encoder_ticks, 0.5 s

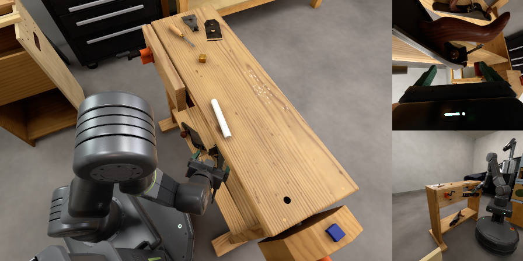R joints 119 38 128 -69 -46 17, -34 -423 698, 38 -69 -62, 88 48 1, 106. Torso joints 234. Camera -224 -199 1456, 37 -29 -88, -63 -78 -1
3407,2482,3508,1263,1524,2240,106,234

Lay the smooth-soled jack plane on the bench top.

3427,2486,3488,1185,1527,2264,106,234
